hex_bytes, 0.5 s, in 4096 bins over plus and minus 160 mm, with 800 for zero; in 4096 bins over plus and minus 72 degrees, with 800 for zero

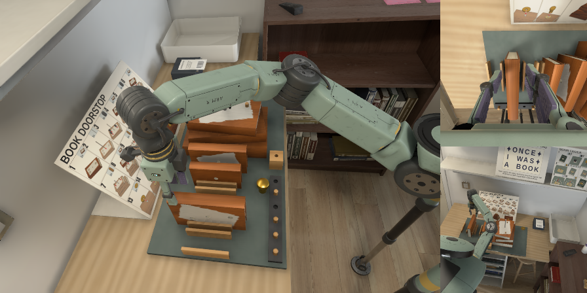R -160 535 335, -1 100 0, 15 0 99, 46. Base. Camera 1570, -8 76 65, 100 10 0

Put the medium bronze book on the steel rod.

8027E58138047F37EB9E1800800800
